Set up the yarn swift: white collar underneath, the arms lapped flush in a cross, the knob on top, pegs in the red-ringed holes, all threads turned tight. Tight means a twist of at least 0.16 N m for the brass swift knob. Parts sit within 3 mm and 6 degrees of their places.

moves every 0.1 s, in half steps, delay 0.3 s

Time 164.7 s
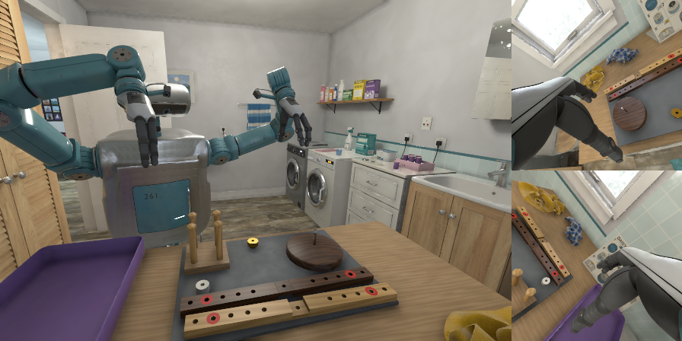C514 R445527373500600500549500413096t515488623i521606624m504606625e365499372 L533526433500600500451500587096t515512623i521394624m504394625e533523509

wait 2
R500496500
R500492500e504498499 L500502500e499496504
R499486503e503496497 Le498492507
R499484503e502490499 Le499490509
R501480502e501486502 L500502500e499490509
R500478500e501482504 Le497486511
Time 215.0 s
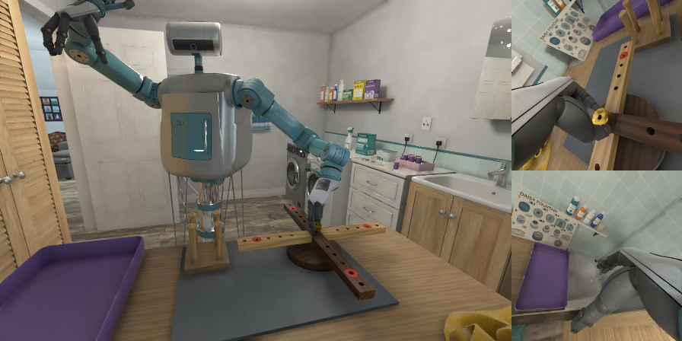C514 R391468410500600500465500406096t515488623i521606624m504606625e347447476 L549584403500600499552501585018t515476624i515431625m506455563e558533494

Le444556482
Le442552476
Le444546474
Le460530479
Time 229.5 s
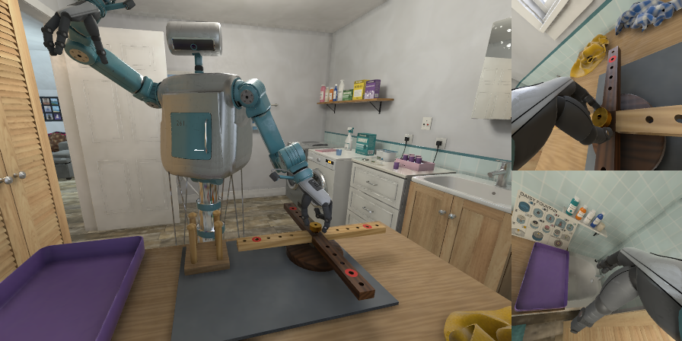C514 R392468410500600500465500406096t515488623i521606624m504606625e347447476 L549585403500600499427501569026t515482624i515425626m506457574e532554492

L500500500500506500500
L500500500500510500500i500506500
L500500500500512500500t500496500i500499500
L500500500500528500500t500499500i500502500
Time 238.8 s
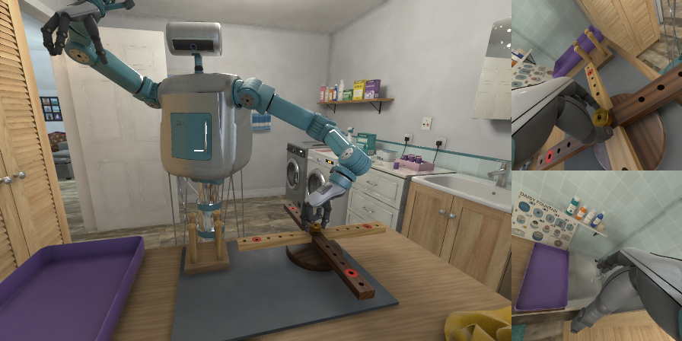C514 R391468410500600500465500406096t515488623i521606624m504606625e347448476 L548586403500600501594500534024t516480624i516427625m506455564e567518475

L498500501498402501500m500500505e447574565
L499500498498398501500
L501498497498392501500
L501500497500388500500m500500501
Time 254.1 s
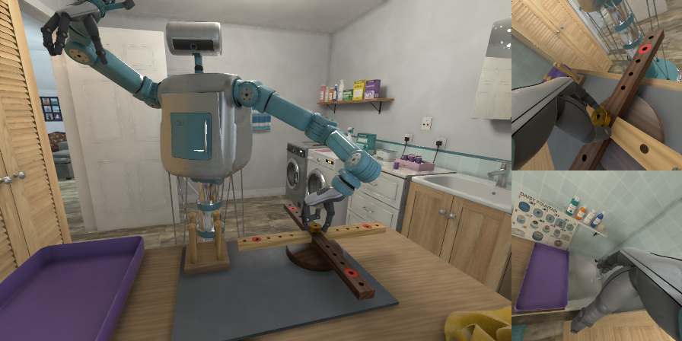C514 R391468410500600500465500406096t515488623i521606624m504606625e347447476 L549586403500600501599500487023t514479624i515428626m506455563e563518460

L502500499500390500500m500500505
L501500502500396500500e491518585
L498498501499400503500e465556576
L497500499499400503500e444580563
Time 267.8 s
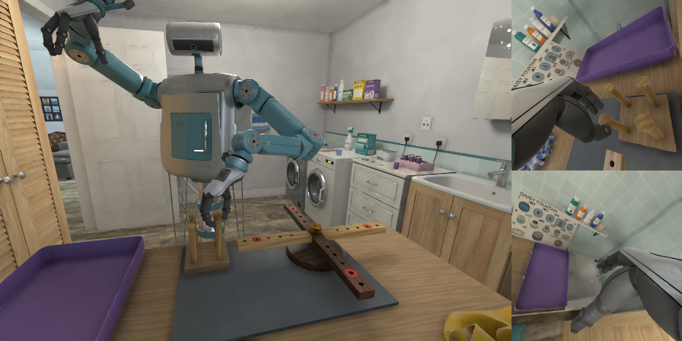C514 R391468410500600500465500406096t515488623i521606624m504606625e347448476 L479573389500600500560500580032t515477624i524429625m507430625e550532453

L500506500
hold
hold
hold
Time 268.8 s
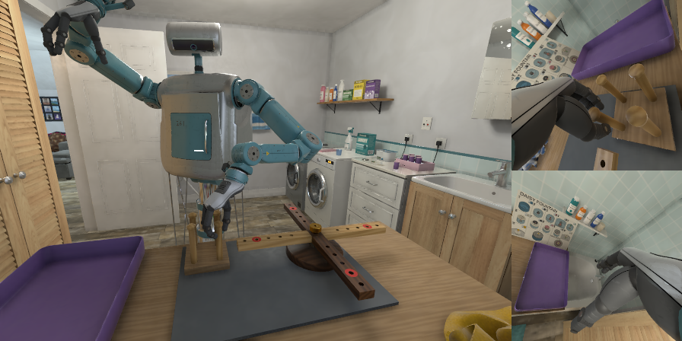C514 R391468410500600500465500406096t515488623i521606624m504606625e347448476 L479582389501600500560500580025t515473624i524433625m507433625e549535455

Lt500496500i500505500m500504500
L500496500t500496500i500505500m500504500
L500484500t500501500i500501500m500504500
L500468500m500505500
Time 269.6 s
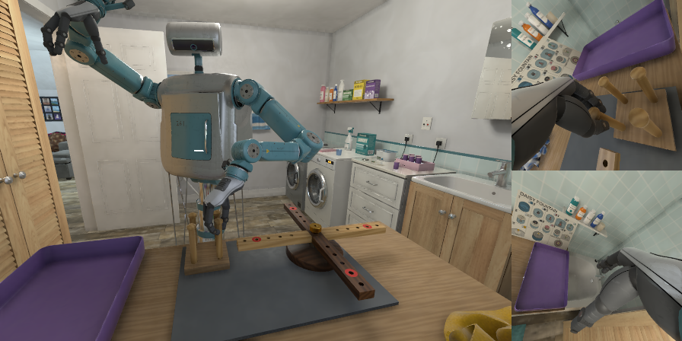C514 R391468410500600500465500406096t515488623i521606624m504606625e347448476 L479579389501600500560500580013t515469625i524440626m507441625e549533454

L590456520t501491498i499506498m499504498e574404542
L588468521500506500500t501490497i499507498e553438555
L590476520t502489497m499505498e530486570
L599478521502504499500t502488496i498508497m500505498e517516583
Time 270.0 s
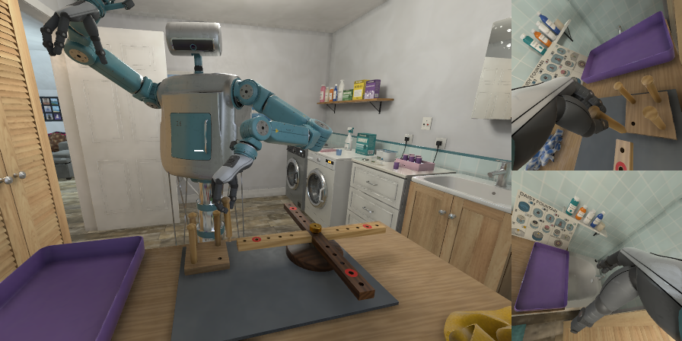C514 R391469410500600500465500406096t515488623i521606624m504606625e347448476 L485564390500600499561500579011t515466624i524441626m507440625e559521455

L610482522502504499500
L614484523501504497500
L615488525501504497500
L612492524
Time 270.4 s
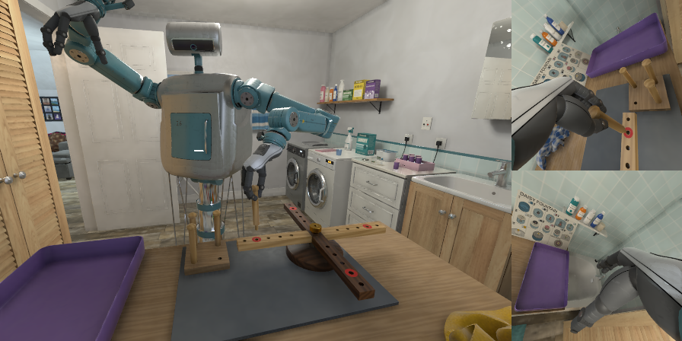C514 R391468410500600500465500406096t515488623i521606624m504606625e347448476 L506557395499600500564501577010t515465624i525441626m506441625e567515469

L612494524500504500500
L613496525
L613498525502504499500
L613500525501504497500
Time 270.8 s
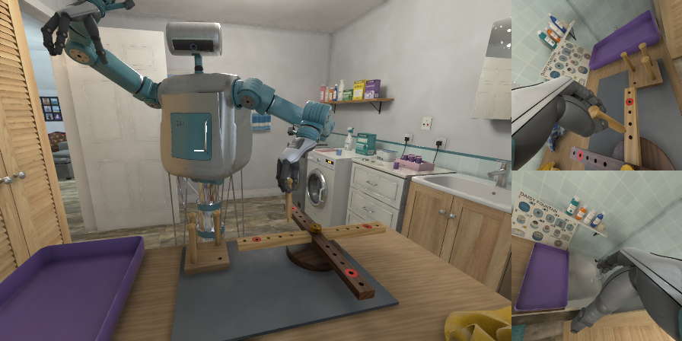C514 R391468410500600500465500406096t515488623i521606624m504606625e347448476 L530554400500600500566500575010t515465624i524441626m506441625e567519483

L610502524501504497500
L610506524502504499500
L610510524502504499500
L610514524502504499500e510478486
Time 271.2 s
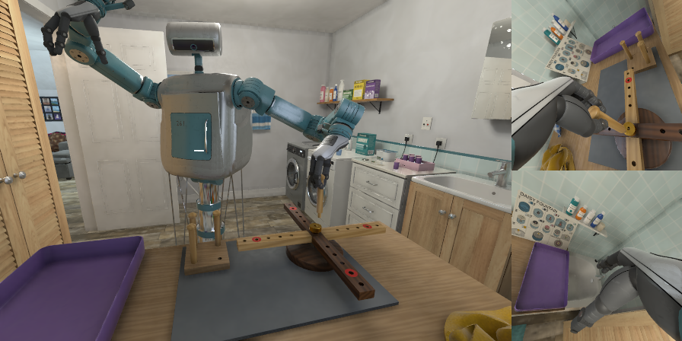C514 R391468410500600500465500406096t515488623i521606624m504606625e347448476 L553553405500600499569501573010t515465624i524441626m506441625e567521489

L606522523501504497500
L599530521501504497500
L574534515
L543536510
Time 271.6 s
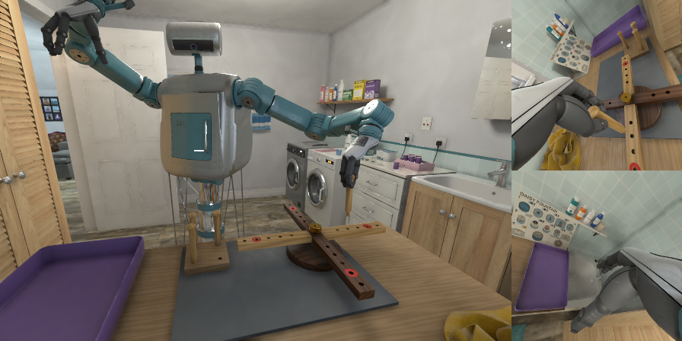C514 R391468410500600500465500406096t515488623i521606624m504606625e347448476 L573554409499600499571501571010t515465624i524441626m506441625e568518487

L518526505
L505512503t502492498i499506498m500502499
hold
Li499507498
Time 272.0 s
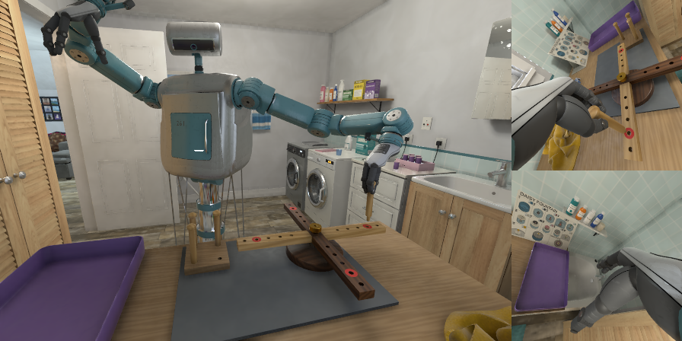C514 R392468410500600500465500406096t515488623i521606624m504606625e347447476 L592560413500600500572501569010t515465624i524441626m506441625e569515482

hold
L500502500500502500500
L500506500499502503500
L500508500497500505500
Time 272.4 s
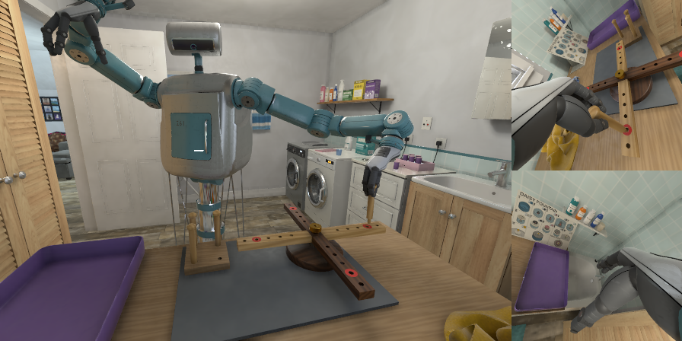C514 R391468410500600500465500406096t515488623i521606624m504606625e347447476 L593562413500600500572500569010t515466624i524441626m506441625e569515482

L501512502
L499512503499500504500
L499512503499500503500
L500510500
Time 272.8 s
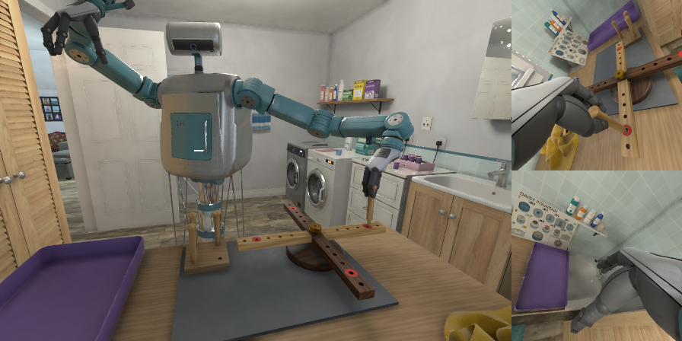C514 R391468410500600500465500406096t515488623i521606624m504606625e347447476 L593563413499600499573502569010t515466624i525441626m506441625e569516481

L500512500
L500512500
L501512502
L501510504
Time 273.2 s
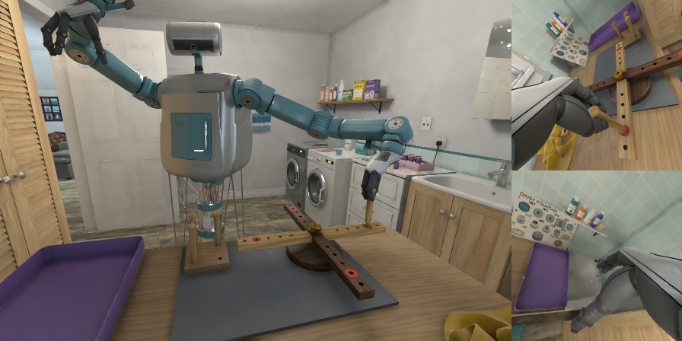C514 R391468410500600500465500406096t515488623i521606624m504606625e347447476 L592565413497600498573503569010t515466624i525441626m506441625e568517481

L499512504
L499512503
hold
hold
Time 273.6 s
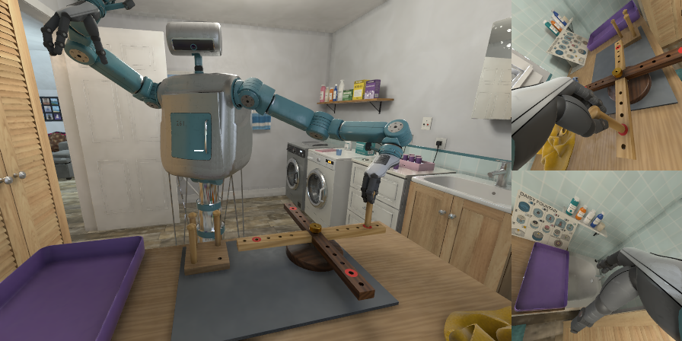C514 R391468410500600500465500406096t515488623i521606624m504606625e347447476 L592568414497600498573503569010t515466624i525441626m506441625e568518481

hold
Lt501496499i499503499m500501500
L501498502t501500500i500501500m500501500
Lt500501500i500499500m500499500
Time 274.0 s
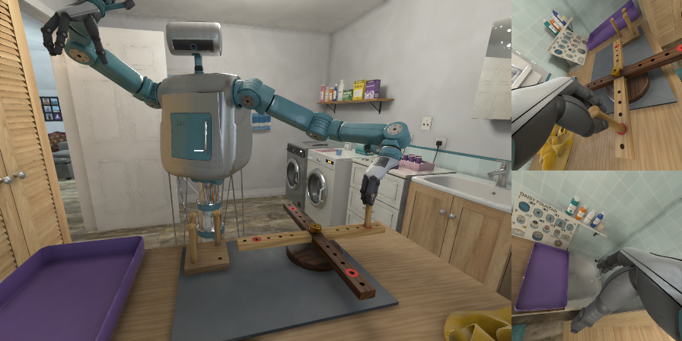C514 R391468410500600500465500406096t515488623i521606624m504606625e347447476 L592569414497600498573503569010t515466624i525441626m506441625e568518481

L500496500t500502500i500498500m500498500
Lt500502500i500497500m500497500
L500496500t500503500i500497500m500497500
Lt500508500i500491500m500491500
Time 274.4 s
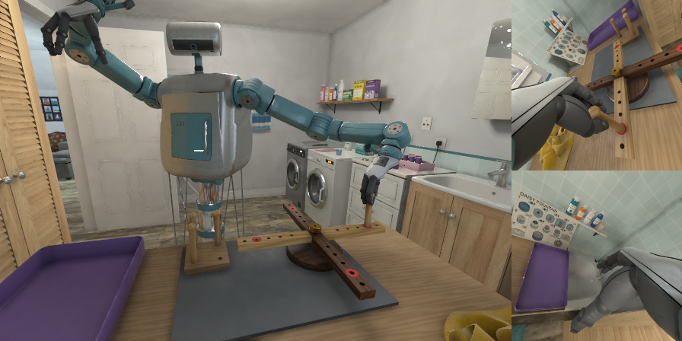C514 R391468410500600500465500406096t515488623i521606624m504606625e347447476 L592569414497600498573503569012t515467625i525440626m506440625e568518481

L500496500i499491499
L500484500
L500468500i499497500
L494444500500502500500
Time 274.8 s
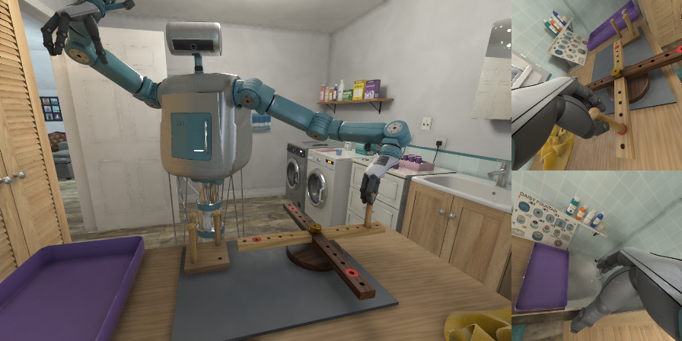C514 R391468410500600500465500406096t515488623i521606624m504606625e347447476 L592568414497600498573503569020t515471625i525436626m506436625e568518481

L481426500500504500500e509478516
L447438498500508500500e504492526
L412464494500512500500e495512531
L393488494500514500500e491522530
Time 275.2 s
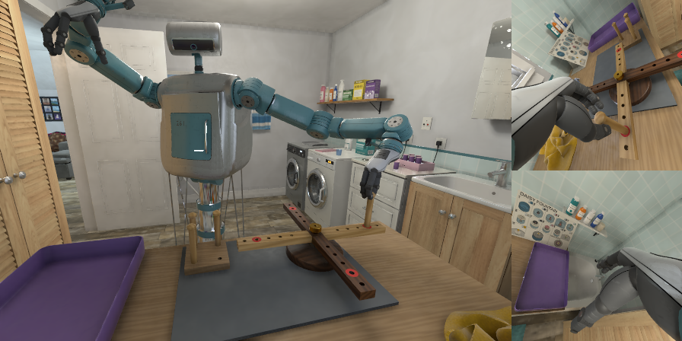C514 R391468410500600500465500406096t515488623i521606624m504606625e347447476 L592562414497600498573503568032t515476625i524429626m506430625e569516482

L388498491500514500500
L388504491500514500500
L388508491501514502500
L388512491501514502500
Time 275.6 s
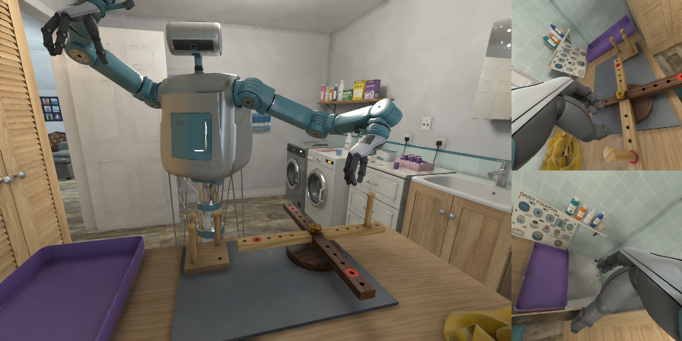C514 R391469410500600500465500406096t515488623i521606624m504606625e347447476 L579553413498600498577503564032t515476625i524429626m506430625e568517488

L390512490500514500500
L390514490500514500500
L390516490501514502500e501500483
L391518492499514503500
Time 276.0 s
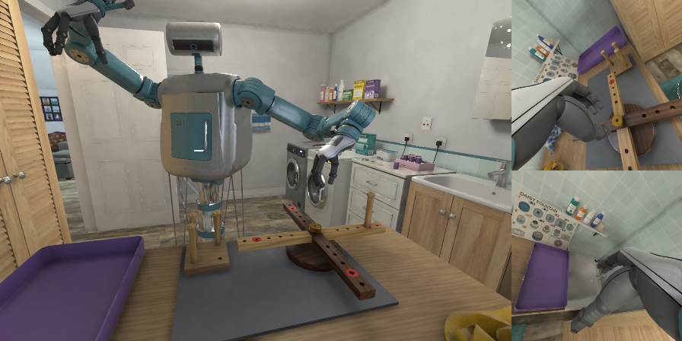C514 R391468410500600500465500406096t515488623i521606624m504606625e347447476 L553554412498600499584502555032t515476625i524429626m506430625e566521490

L391518492500514500500
L390518490500514500500
L390520490500514500500
L390522490498514501500
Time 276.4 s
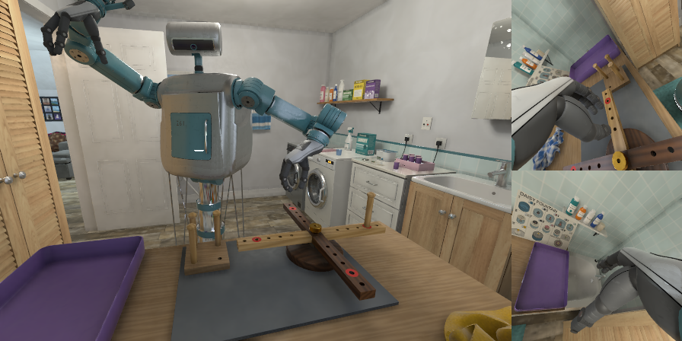C514 R391468410500600500465500406096t515488623i521606624m504606625e347447476 L530557410499600500589501546032t515476625i524429626m506430625e566521487

L392522490498514501500
L395522491499512503500
L396524490501512502500
L403526491500512500500
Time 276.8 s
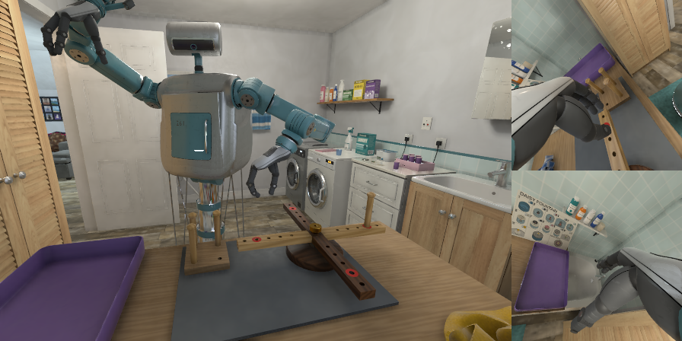C514 R391468410500600500465500406096t515488623i521606624m504606625e347447476 L510561409500600500593500538032t515476625i524429626m506430625e567519475

L409524491498512501500
L429522493498510501500
L455516495500506500500
L478510496
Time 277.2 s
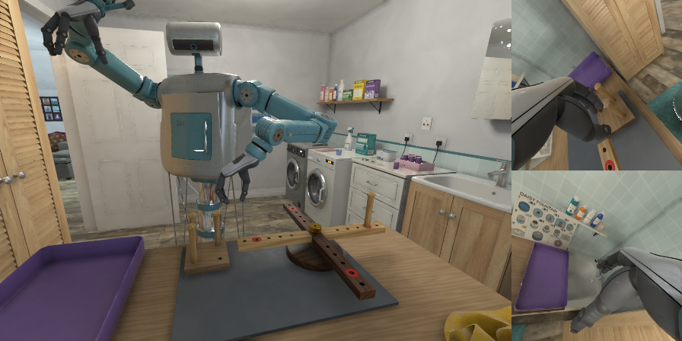C514 R391468410500600500465500406096t515488623i521606624m504606625e347447476 L488566407500600501596500529032t515476625i524429626m506430625e562519459

hold
hold
hold
L500512500
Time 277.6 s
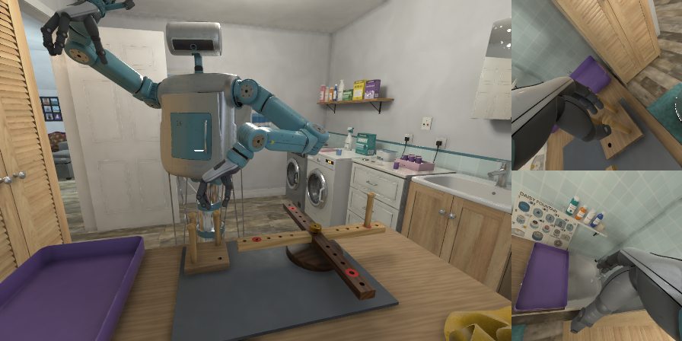C514 R391468410500600500465500406096t515488623i521606624m504606625e347447476 L475570406500600500597500523032t515476625i524429626m506430625e554527453

L500524500498500501500
L500540500
L502546499
L502542499
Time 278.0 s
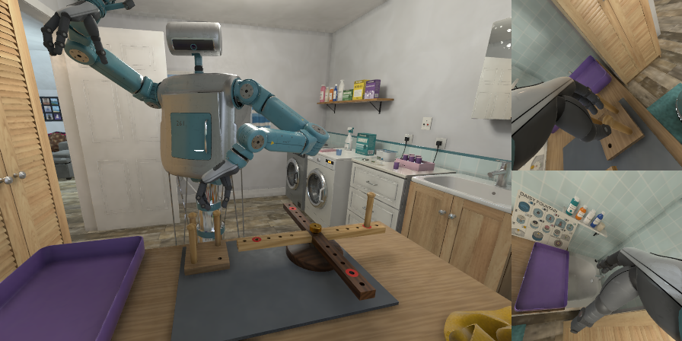C514 R391468410500600500465500406096t515488623i521606624m504606625e347447476 L475571406500600500597500523032t515476625i524429626m506430625e554528454

L500532500
L500518500
hold
hold
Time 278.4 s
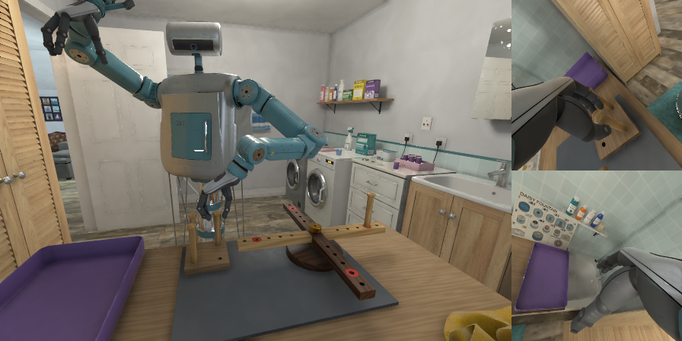C514 R391468410500600500465500406096t515488623i521606624m504606625e347447476 L475579406500600500597500523032t515476625i524429626m506430625e553531456

hold
L500500500t500493500i500506500m500504501
hold
L500502500i500506499m500505500
Lt500495500i500507500m500506500
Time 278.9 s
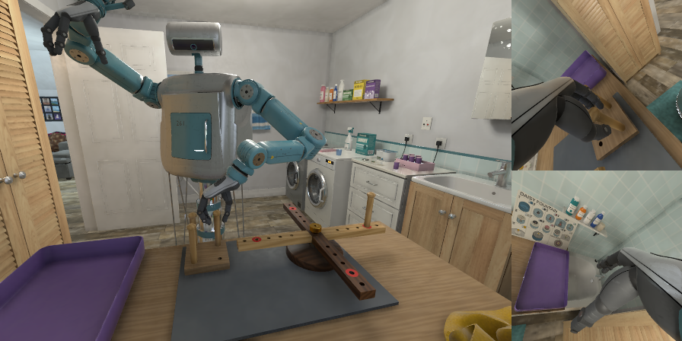C514 R391468410500600500465500406096t515488623i521606624m504606625e347447476 L475582406500600500597500523032t515476625i524429626m506430625e552531456

Lt500495500i500506500m500506500
Lt500495500m500505500
Lt500495500i500506500m500506500
L500496500t501497499i500502499m500502499
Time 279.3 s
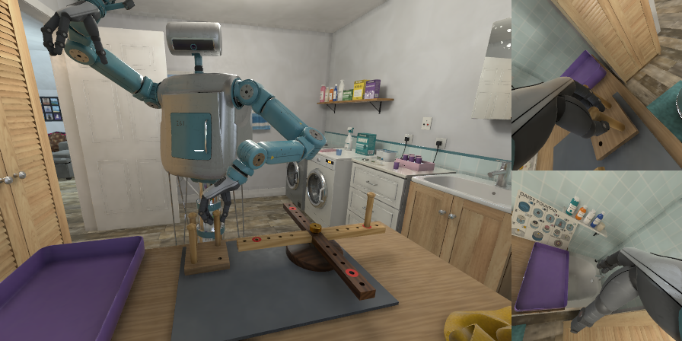C514 R391468410500600500465500406096t515488623i521606624m504606625e347447476 L475582406500600500597500523017t515468625i524437626m506436626e552532456

L500486500t501493497i499504498m500503498
L502468499t501488496i499505498m500504497
L507440496501494502500t501487495m500505497
L520420490500486500500t501488496i499506498e524468495
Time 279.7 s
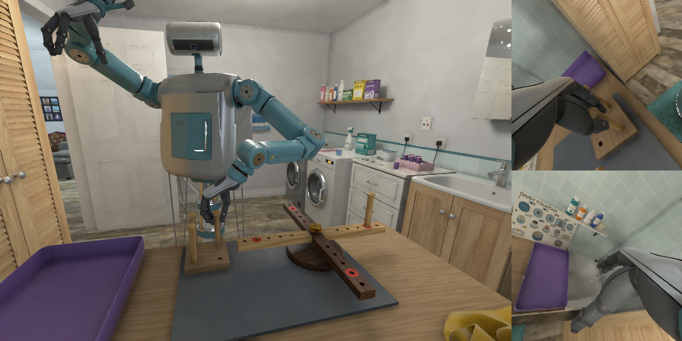C514 R391468410500600500465500406096t515488623i521606624m504606625e347447476 L475581406500600500597500523012t515467625i524441626m506439626e552531456

L545422476500480500500
L568436462500476500500t501489497m500506498
L584452453500474500500
L591466450500472500500
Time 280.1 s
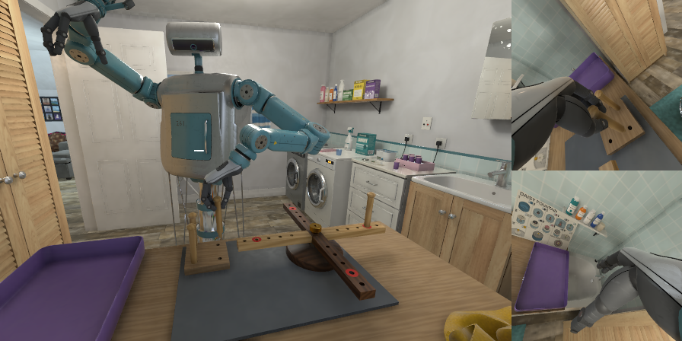C514 R391469410500600500465500406096t515488623i521606624m504606625e347448476 L478568404500600499595501530010t515465624i524441626m506439625e555527455

L595476447500472500500e524468524
L597484447500472500500
L598490446500474500500
L598494446499474498500
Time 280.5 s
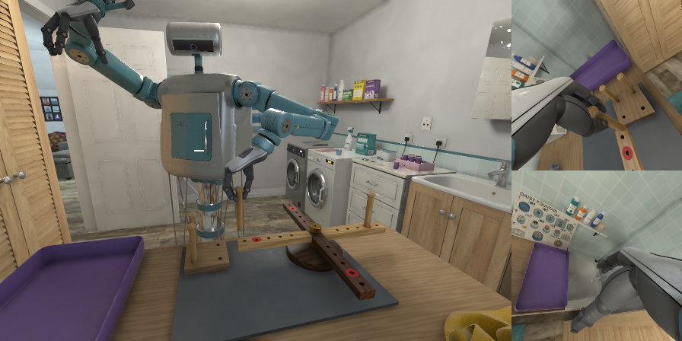C514 R391468410500600500465500406096t515488623i521606624m504606625e347448476 L495559395499600499588501548010t515465624i524441625m507439625e564515458

L598498446499472498500
L597502447499472498500
L597504447499472498500
L598506444499474498500
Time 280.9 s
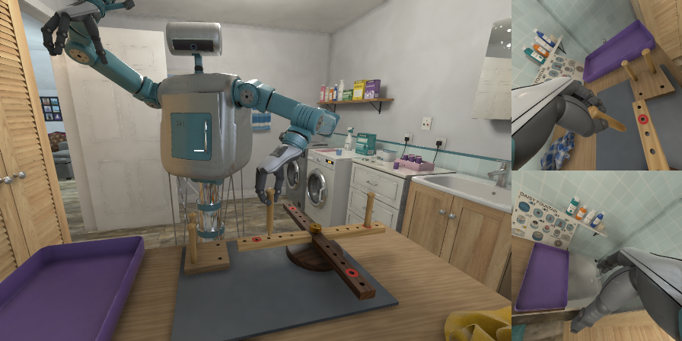C514 R391468410500600500465500406096t515488623i521606624m504606625e347448476 L516556383499600499577501564010t515465624i524441625m507439625e566513461

L598510444500474500500
L596512445499472498500
L591514449499474498500
L584514453499476498500
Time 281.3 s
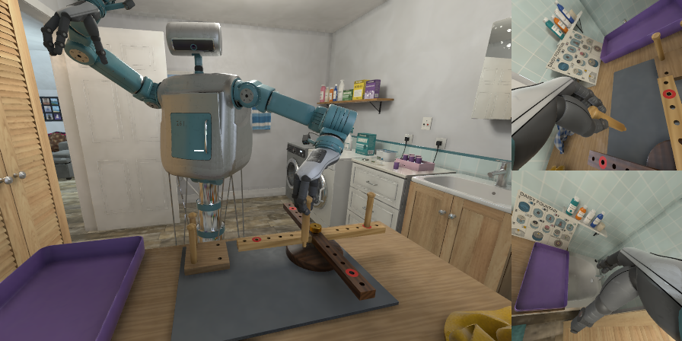C514 R391468410500600500465500406096t515488623i521606624m504606625e347448476 L537558372499600499563501578010t515465624i524441625m507439625e565512460

L560516464499482498500
L537514478499488498500
L516508491
hold
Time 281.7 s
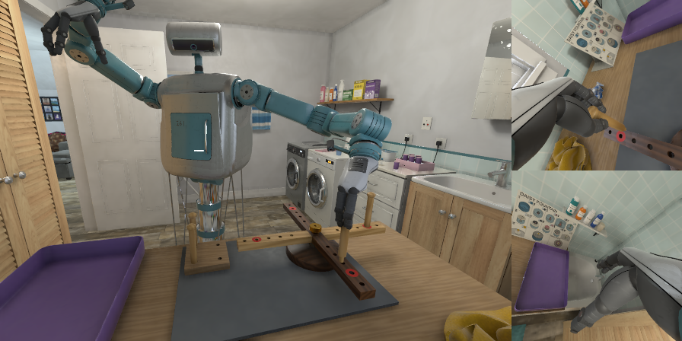C514 R391468410500600500465500406096t515488623i521606624m504606625e347448476 L555560361499600499548501588010t515465624i524441625m507439625e563512453

L500500500
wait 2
L500502500
L500508500498500501500
L501512502496500501500
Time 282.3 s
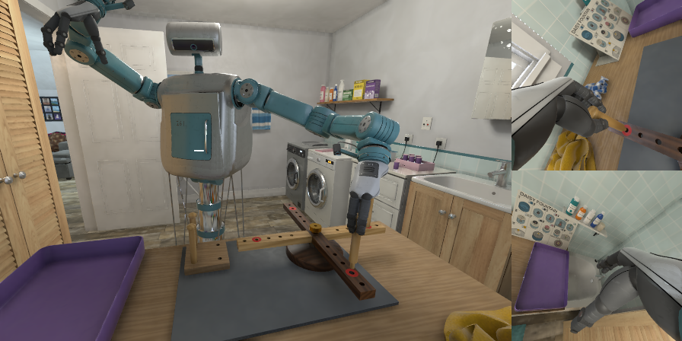C514 R391468410500600500465500406096t515488623i521606624m504606625e347448476 L558562359500600499545501589010t515465624i524441625m507439625e561512450

L501512502
L503510501498500501500
L502512499
L500512500
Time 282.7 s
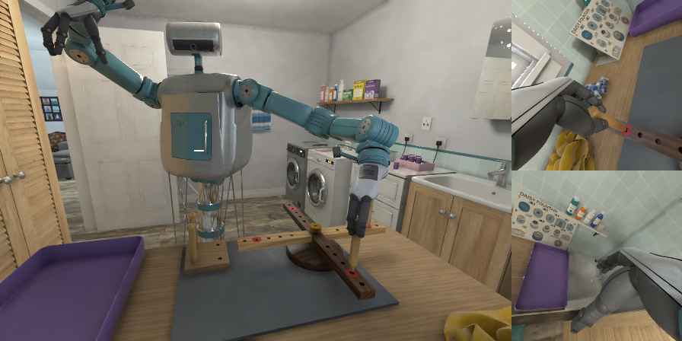C514 R391468410500600500465500406096t515488623i521606624m504606625e347448476 L558564360500600498545502589010t515465624i524441625m507439625e561513451

L498512501
L500512500
L503512501
L503510501
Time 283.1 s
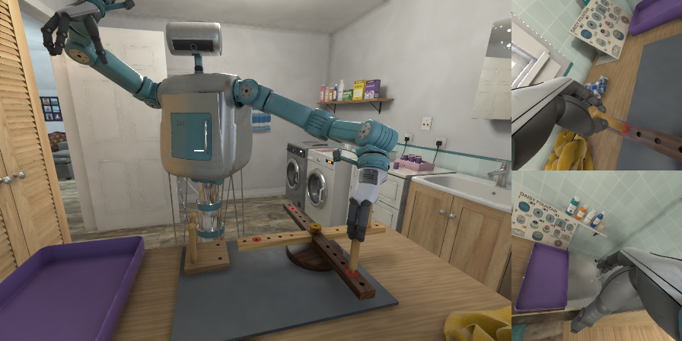C514 R391468410500600500465500406096t515488623i521606624m504606625e347448476 L559566360499600497545503589010t515465624i524441625m507439625e560515451

L503510501
L502510499
L502506499
hold
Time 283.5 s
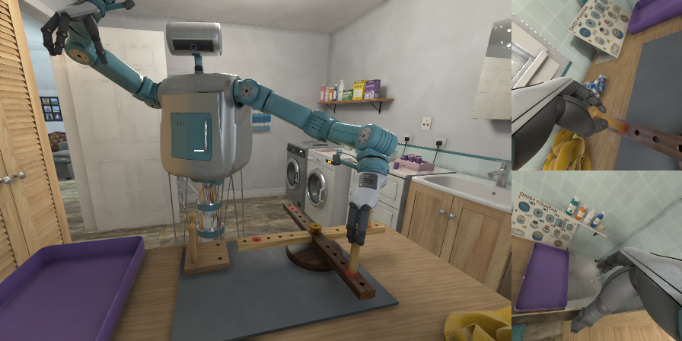C514 R391468410500600500465500406096t515488623i521606624m504606625e347448476 L559569360499600497545503589010t515465624i524441625m507439625e560516451

hold
Lt501492498i499504499m500504499
L500498500t500498500i500501500m500501500
Lt500501500i500499500m500499500
L500496500t500501500i500499500m500499500
Lt500502500i500498500m500498500
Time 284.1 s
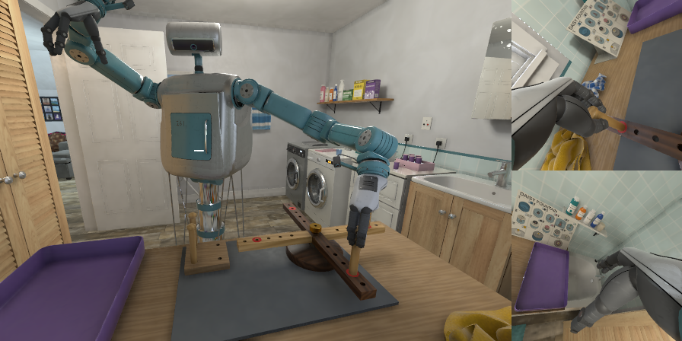C514 R391468410500600500465500406096t515488623i521606624m504606625e347448476 L559570360499600497545503589010t515465624i524441625m507439625e559516451

L500496500t500502500i500497500m500497500
Lt500507500i500493500m500494500
L500494500t500509500i500491500m500492500
L500484500m500494500
